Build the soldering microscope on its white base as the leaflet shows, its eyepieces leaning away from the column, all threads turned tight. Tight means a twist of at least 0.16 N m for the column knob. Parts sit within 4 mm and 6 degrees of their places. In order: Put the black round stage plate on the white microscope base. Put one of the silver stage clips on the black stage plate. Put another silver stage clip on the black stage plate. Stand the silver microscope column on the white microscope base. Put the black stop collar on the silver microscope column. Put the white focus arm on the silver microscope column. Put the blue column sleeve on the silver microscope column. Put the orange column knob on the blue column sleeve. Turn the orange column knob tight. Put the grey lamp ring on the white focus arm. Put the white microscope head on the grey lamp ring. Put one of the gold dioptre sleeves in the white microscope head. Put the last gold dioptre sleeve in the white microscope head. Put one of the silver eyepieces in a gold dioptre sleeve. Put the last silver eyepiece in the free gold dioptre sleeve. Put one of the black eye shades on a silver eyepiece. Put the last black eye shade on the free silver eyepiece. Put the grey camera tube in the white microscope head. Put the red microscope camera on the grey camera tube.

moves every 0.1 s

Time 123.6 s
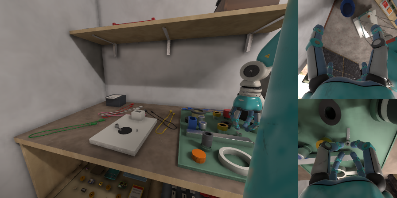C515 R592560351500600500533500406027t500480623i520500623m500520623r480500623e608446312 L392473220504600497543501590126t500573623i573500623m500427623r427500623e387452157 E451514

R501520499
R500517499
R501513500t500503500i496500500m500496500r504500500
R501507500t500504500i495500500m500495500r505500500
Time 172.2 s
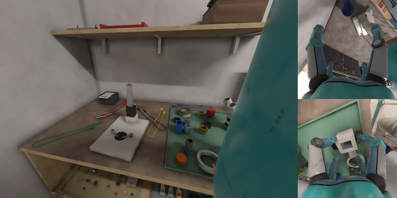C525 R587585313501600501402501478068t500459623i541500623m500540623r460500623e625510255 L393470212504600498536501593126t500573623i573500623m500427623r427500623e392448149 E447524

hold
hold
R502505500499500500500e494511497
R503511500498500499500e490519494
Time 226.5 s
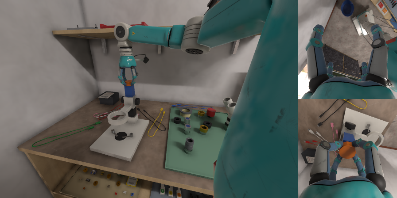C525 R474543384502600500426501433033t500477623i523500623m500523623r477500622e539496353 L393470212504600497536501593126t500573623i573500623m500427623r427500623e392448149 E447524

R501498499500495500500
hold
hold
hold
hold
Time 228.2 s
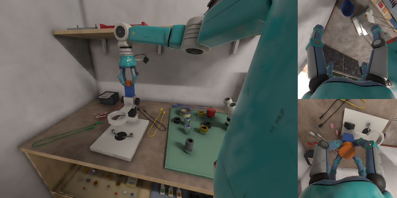C525 R474543384502600500424501435041t500473623i527500623m500527623r473500623e539496353 L393470212504600498536501593126t500573623i573500623m500427623r427500623e392448149 E447524

Rr495500500
Ri503500500
Rt500499500
R501497500
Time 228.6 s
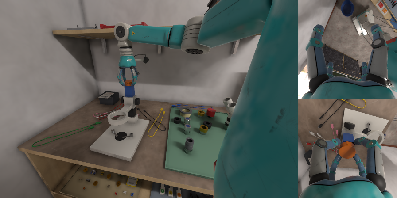C525 R474543384502600500424501435049t500469623i531500623m500531623r469500623e539496353 L393470212504600498536501593126t500573623i573500623m500427623r427500623e392448149 E447524

R501487499
R503476497t500495500i505500500m500505500r495500500
R511473490500499500500t500487500i513500500m500513500r487500500
R522477484500497500500t500479500i521500500m500520500r479500500
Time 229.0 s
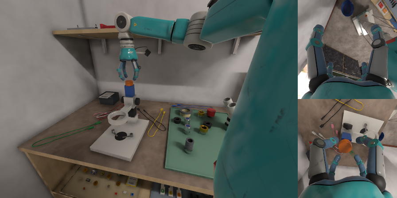C525 R477534381502600500425502434065t500460623i539500623m500539623r461500623e541492354 L393470212504600497536501593126t500573623i573500623m500427623r427500623e393448149 E447524

R534488485500496500500t500482500i519500500m500519500r481500500
R543500488500496500500
R550514495499496500500
R554526502499496500500
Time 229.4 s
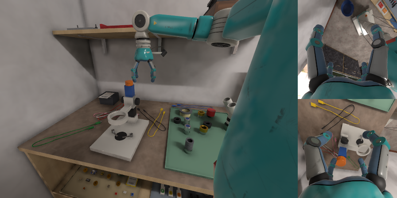C525 R496537378502600501429502430095t500446623i554500623m500554623r446500623e560490353 L393470212504600497536501593126t500573623i573500623m500427623r427500623e392448149 E447524

R554535508500497500500t500499500
R551540511500497501500
R549541514500497501500
R548541517500497500500
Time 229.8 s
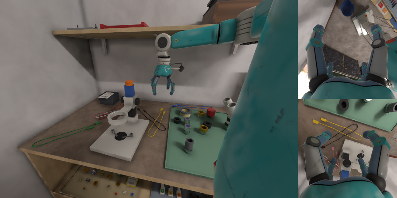C525 R518554383501600501432501427096t500445623i554500623m500555623r446500623e579489348 L393470212504600498536501593126t500573623i573500623m500427623r427500623e392448149 E447524

R548541519500497500500
R547541521500497500500
R547539524500496500500
R547538526500496500500
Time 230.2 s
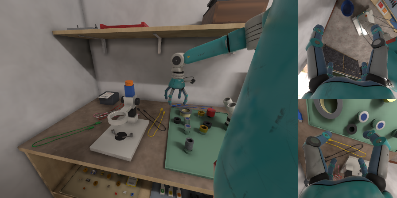C525 R539572393501600500436500423096t500445623i554500623m500555623r446500623e586492345 L393470212504600498536501593126t500573623i573500623m500427623r427500623e392448149 E447524

R546535528501497500500
R543532529501497500500
R537527527501497500500
R529521522501497500500
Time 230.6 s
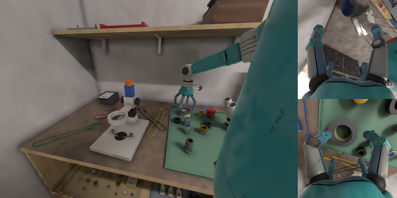C525 R556586404500600500440500420096t500445623i554500623m500555623r446500623e584501344 L393470212504600498536501593126t500573623i573500623m500427623r427500623e392448149 E447524

R518518514
R509515507
R504508503
hold
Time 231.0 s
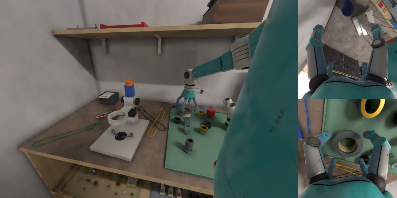C525 R560591407500600501440501420096t500445623i554500623m500555623r446500623e579507344 L393470212504600498536501593126t500573623i573500623m500427623r427500623e392448149 E447524

hold
R500499499
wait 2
R500504499500500499500
R501509499
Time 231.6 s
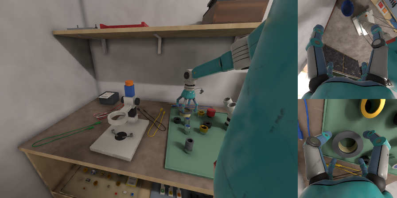C525 R560592407501600501440501420096t500445623i554500623m500555623r446500623e579508344 L393470212504600498536501593126t500573623i573500623m500427623r427500623e392448149 E447524

R500511499499500500500
R501508500t500505500i496500500m500496500r505500500
R500504499t500506500i495500500m500495500r506500500
Ri495500500m500495500
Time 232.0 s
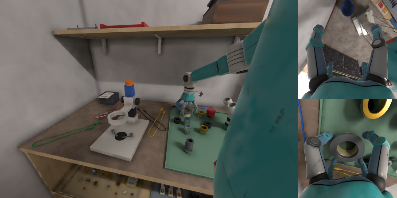C525 R560596407501600500440500420092t500448623i553500623m500553623r448500623e576510344 L393470212504600498536501593126t500573623i573500623m500427623r427500623e392448149 E447524

Ri495500500m500495500r506500500
Ri495500500m500495500r506500500
Rt500501500i495500500m500495500r505500500
Rt500502500i495500500m500495500r501500500
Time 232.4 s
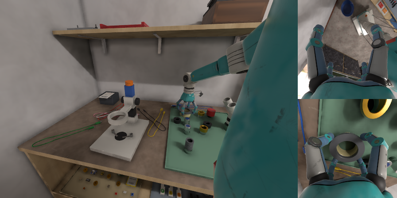C525 R560596407501600500441500420081t500452623i547500623m500546623r454500623e576511344 L393470212504600498536501593126t500573623i573500623m500427623r427500623e392448149 E447524

Rt500504500i499500500m500495500
Rt500504500m500499500
Rt500502500i496500500m500496500r505500500
Rt500508500i487500499m500488499r513500499
Rt500513498i479500496m500479496r521500496
R501497500t500515498i477500496m500477496r523500496
R499489499500499500500r522500496
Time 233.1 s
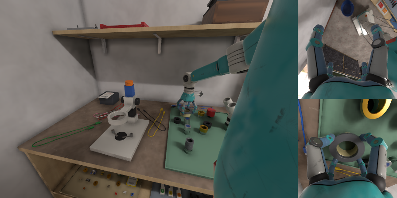C525 R560596407501600500441500420076t500454623i545500623m500544623r455500623e576510344 L393470212504600497536501593126t500573623i573500623m500427623r427500623e392448149 E447524

R496479497
R486477491500497500500
R475480484500494500500
R463479476500491500500
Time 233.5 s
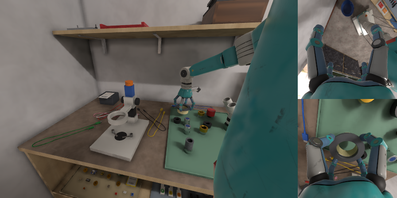C525 R552587402502600500446501416076t500454623i545500623m500544623r456500623e581504344 L393470212504600497536501593126t500573623i573500623m500427623r427500623e392448149 E447524

R454476471500489500500
R450475467500487500500e502488502
R449475466500487500500e498493502
R450474465499487500500
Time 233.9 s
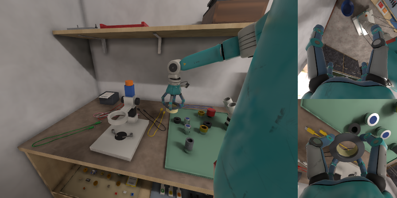C525 R530577388502600501463502407076t500454623i545500623m500544623r456500623e583498345 L393469212504600497536501593126t500573623i573500623m500427623r427500623e392448149 E447524

R451474465499486501500
R452476464500485501500
R452476463500485500500
R451477463500485500500
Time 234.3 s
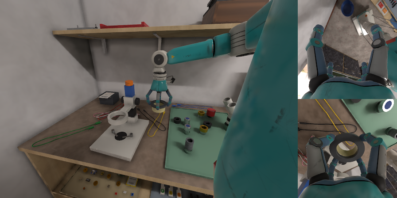C525 R509566373501600501484502401076t500454623i545500623m500544623r456500623e576498348 L393470212504600497536501593126t500573623i573500623m500427623r427500623e392448149 E447524

R450479465500485500500
R448482467500486500500
R446484470500486500500
R445488474500486500500
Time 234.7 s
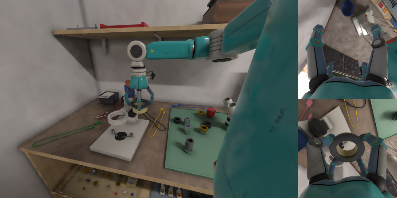C525 R485560360501600502506502400076t500454623i545500623m500544623r456500623e559503351 L393470212504600498536501593126t500573623i573500623m500427623r427500623e392448149 E447524

R447491478500487500500
R455494484500490500500
R464497488500492501500
R477502493500495501500
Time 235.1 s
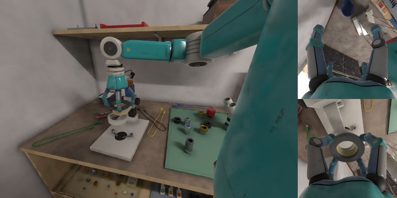C525 R467558353501600502520502402076t500454623i545500623m500544623r455500623e540506350 L393470212504600498536501593126t500573623i573500623m500427623r427500623e393448149 E447524

R488506496500497500500
R496505498
hold
hold
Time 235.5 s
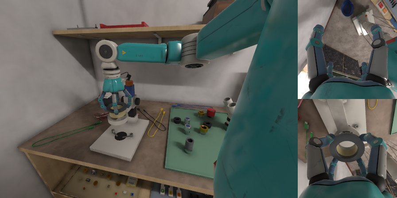C525 R465560353501600502522501402076t500454623i545500623m500544623r456500623e536507349 L393470212504600498536501593126t500573623i573500623m500427623r427500623e393448149 E447524

hold
R501500500
R500502500501500500500
R500504500
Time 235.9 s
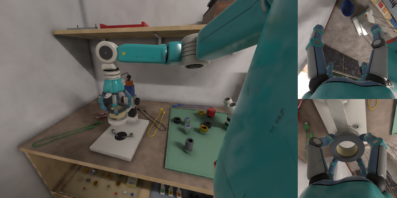C525 R465561353501600502522502402076t500454623i545500623m500544623r456500623e536507349 L393470212504600497536501593126t500573623i573500623m500427623r427500623e392448149 E447524

R500504500
R501504499
R501504499
R501504499
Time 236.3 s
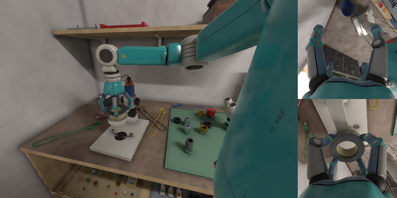C525 R465563353501600503522502402076t500454623i545500623m500544623r455500623e536508349 L393470212504600498536501593126t500573623i573500623m500427623r427500623e392448149 E447524

R501505500
R501505500
R500504500
R500504500
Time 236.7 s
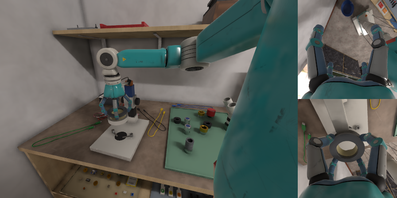C525 R465566353501600502522502402076t500454623i545500623m500544623r456500623e536509349 L393470212504600497536501593126t500573623i573500623m500427623r427500623e392448149 E447524

R501504500
R501504500
R501504500
R501504500
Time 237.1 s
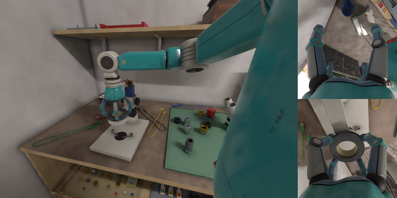C525 R465569353501600503522502402076t500454623i545500623m500544623r455500623e536510348 L393470212504600498536501593126t500573623i573500623m500427623r427500623e392448149 E447524

R501504500
R501503500
hold
R500499500
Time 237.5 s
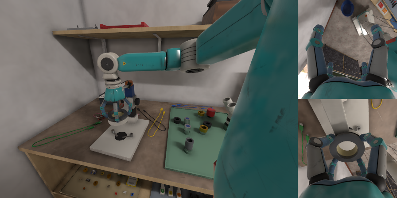C525 R465570353501600502522502402076t500454623i545500623m500544623r455500623e536511348 L393470212504600498536501593126t500573623i573500623m500427623r427500623e392448149 E447524

hold
hold
R501499500
hold
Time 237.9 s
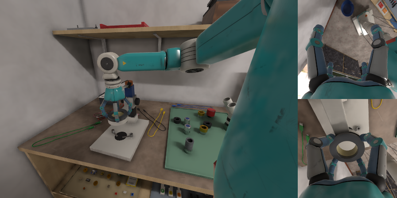C525 R465569353502600502522502402076t500454623i545500623m500544623r455500623e536511348 L393470212504600498536501593126t500573623i573500623m500427623r427500623e392448149 E447524

hold
Rt500510499i484501498m500485498r515501498
Rt500503500i495500500m500495500r505500500
Rt500499500i501500500m500501500r499500500
Rt500498500i502500500m500502500r498500500
Rt500497500i503500500m500503500r497500500
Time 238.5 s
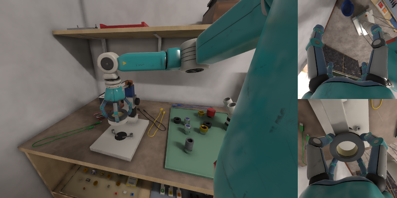C525 R465569353501600502522502402080t500453623i547500623m500546623r453500623e536511348 L393470212504600498536501593126t500573623i573500623m500427623r427500623e392448149 E447524

Rt500496500i504500500m500505500r496500500
Rt500495500i506500500m500507500r494500500
hold
Ri503500500m500503500r497500500
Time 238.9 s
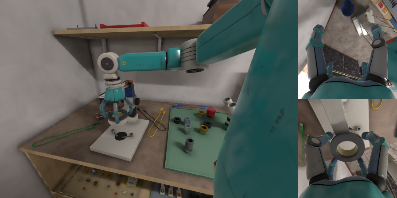C525 R465570353501600503522502402091t500448623i552500623m500552623r448500623e536511348 L393470212504600498536501593126t500573623i573500623m500427623r427500623e392448149 E447524

Ri501500500
R501497500
R501491499
R500485499
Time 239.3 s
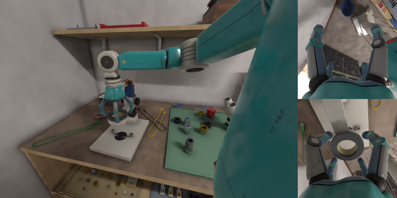C525 R465567353501600502522502402092t500447623i553500623m500553623r447500623e536510348 L393470212504600497536501593126t500573623i573500623m500427623r427500623e392448149 E447524

R500484499
R501487500
hold
hold
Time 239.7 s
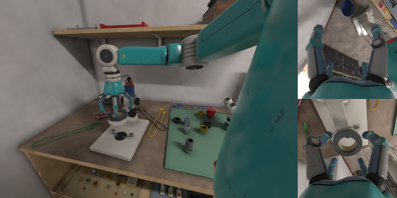C525 R465564353501600503522502402092t500447623i553500623m500553623r447500623e536508349 L393470212504600498536501593126t500573623i573500623m500427623r427500623e392448149 E447524

R500499499
hold
hold
R500499499
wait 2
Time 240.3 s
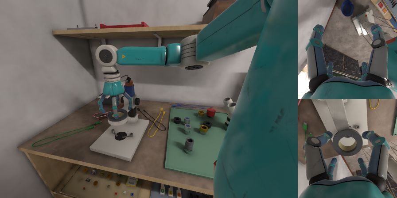C525 R464564353501600503522502402092t500447623i553500623m500553623r447500623e536508349 L393470212504600498536501593126t500573623i573500623m500427623r427500623e392448149 E447524

hold
R501498499 L501500499
Re500503501 L501503499e500505500
Re500506502 L501508499e500510500
Re500508502 L501512500e500514500
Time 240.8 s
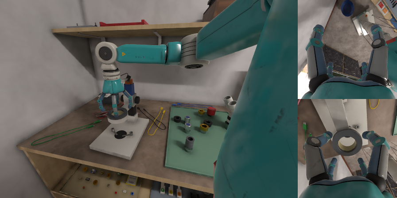C525 R464562353501600502522502402092t500447623i553500623m500553623r447500623e536507349 L393470212504600498536501593126t500573623i573500623m500427623r427500623e392448149 E447524

R500497500e500508503 L501514500e500516500
Re500509503 L501516499e500518500
Re500510503 L501516499e500518500
Re499510502 L501516499e500517500
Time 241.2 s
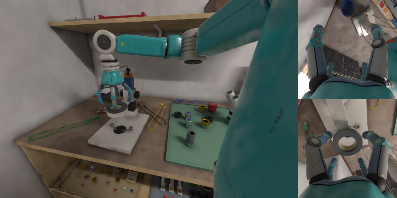C525 R464553353501600503522502402092t500447623i553500623m500553623r447500623e536503351 L393469212504600498536501593126t500573623i573500623m500427623r427500623e392447149 E447524

R501499500e499509502 L501514500e500515500
Re500507501 L500510499e500512500
L501506499e500508500
hold
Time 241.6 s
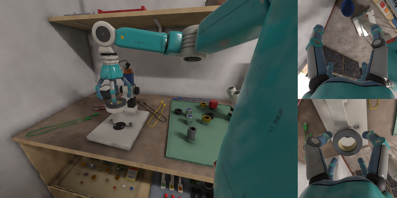C525 R464548353501600502522502402092t500447623i553500623m500553623r447500623e536501351 L393469212504600497536501593126t500573623i573500623m500427623r427500623e392448149 E447524

hold
hold
hold
R513498494500497500500t500505500i496500500m500496500r504500500
R528495488500494500500t500513500i488500500m500489500r512500500
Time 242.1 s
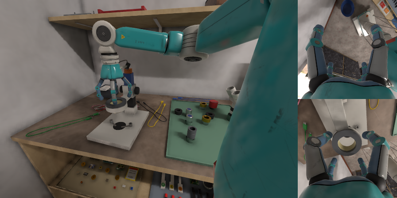C525 R466548352501600503524502403091t500448623i552500623m500552623r448500623e538501352 L393469212504600497536501593126t500573623i573500623m500427623r427500623e393448149 E447524

R544492484500491500500m500489500r512500500
R556490482499488500500i488500500m500489500r512500500
R561489485499487500500t500507500i488500500m500488500r512500500
R564489489499486499500t500511500i488500500m500488500r512500500
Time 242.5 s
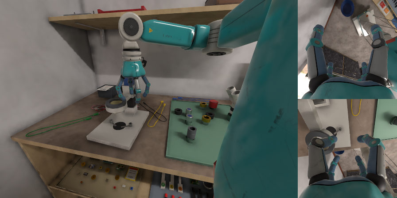C525 R488545345500600503539502408065t500461623i538500623m500539624r462500623e559496353 L393469212504600497536501593126t500573623i573500623m500427623r427500623e392448149 E447524

R565490494499486499500t500503499i497500499m500497499r503500499
R564491498499486499500t500508498i490500497m500490497r510500497
R559491503499487499500t500501500i498500500m500498500r501500500
R552492506499489500500t500507499i491500498m500491498r508500498
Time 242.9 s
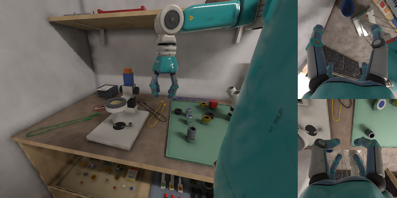C525 R515541345501600502557501418047t500469622i529500622m500530622r471500622e585475345 L393469212504600497536501593126t500573623i573500623m500427623r427500623e392448149 E447524

R550493509499489500500t500500501i500500501m500500501r499500501
R552492513500489499500t500502500i497500500m500496500r503500500e507418459
R555491518500489500500t500499501i503500502m500502502r497500502e502435459
R558491521500488501500i502500501m500501501r499500501e503454461
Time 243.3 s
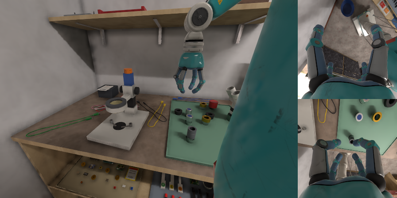C525 R534539349501600501568500427043t500471623i527500622m500527622r472500622e591441328 L393469212504600498536501593126t500573623i573500623m500427623r427500623e392448149 E447524

R561492522500487500500 L501499500
R561493521500487500500m500501500
R561495521500487500500t500501500
R562498519500487500500
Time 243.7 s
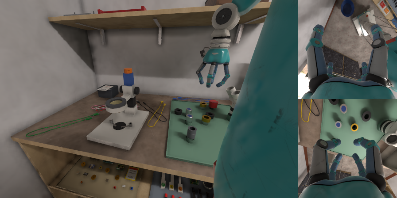C525 R564535359500600501582500442045t500470623i529500623m500529623r471500623e594432316 L393469212504600498536501593126t500573623i573500623m500427623r427500623e392448149 E447524

R563501517500487499500
R564504515500486499500
R562507513500486500500
R560509511500486500500
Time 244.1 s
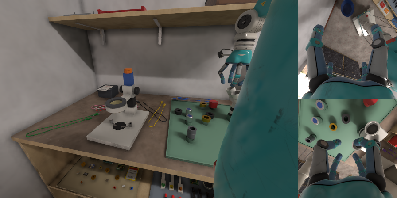C525 R591537366500600501591500459045t500471623i529500623m500529623r471500623e600435313 L393469212504600498536501593126t500573623i573500623m500427623r427500623e392448149 E447524

R555511509500487499500
R545511506500489499500
R535511503500491499500
R521512501
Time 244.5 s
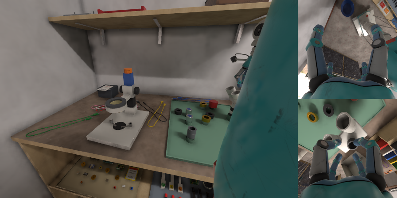C525 R610542368500600500596500473045t500471623i529500623m500529623r471500623e603441314 L393469212504600498536501593126t500573623i573500623m500427623r427500623e392448149 E447524

R510512501500498500500
R504507501
L500499500
R500499499
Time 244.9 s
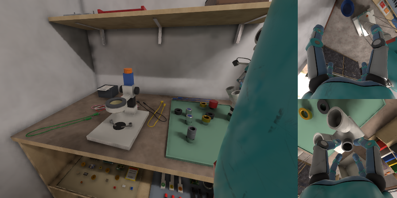C525 R614546369500600500597500476045t500471623i529500623m500529623r471500623e604443316 L393469212504600498536501593126t500573623i573500623m500427623r427500623e392448149 E447524

hold
R500501499
R501507499
R502513499501499500500
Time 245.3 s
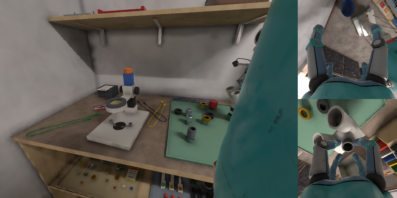C525 R614547368500600500597500476045t500471623i529500623m500529623r471500623e604444317 L393469212504600498536501593126t500573623i573500623m500427623r427500623e392448149 E447524

R501514499
R500510500t500505500i495500500m500494500r505500500
R500505500
Rt500505500i495500500r505500500
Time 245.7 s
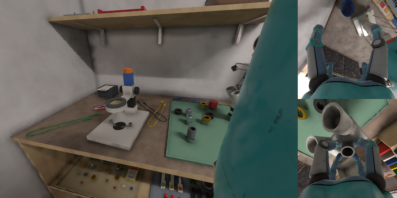C525 R614552368500600501597500477040t500474623i527500623m500527623r473500623e603446319 L393469212504600498536501593126t500573623i573500623m500427623r427500623e392448149 E447524

Rt500505500i495500500m500494500r505500500
Rt500505500i495500500m500494500r505500500
Rt500505500i495500500m500497500r505500500
Rt500503499i495500499m500495498r504500499
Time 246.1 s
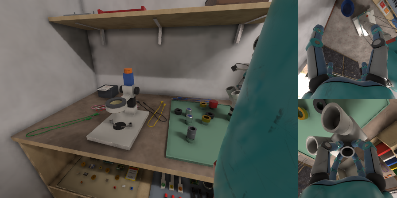C525 R614552368500600501597500477031t500478624i523500624m500523624r478500624e603446319 L393469212504600498536501593126t500573623i573500623m500427623r427500623e392448149 E447524

Rt500513493i480500490m500479489r519500490
R501499499t500523486i468500479m500466478r531500479
Rt500527482i463500472m500462472r536500473
R501495499t500526484i464500474r535500475
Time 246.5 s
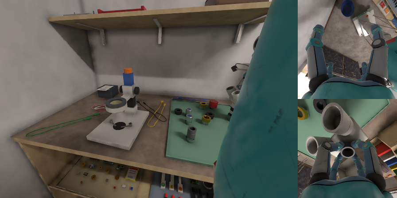C525 R614552368500600501597500477027t500481622i521500623m500521623r480500622e603446319 L393469212504600497536501593126t500573623i573500623m500427623r427500623e392448149 E447524

R501484499t500524485r533500477
R500472500i463500473
R498465499500500500500
R492468497500498500500
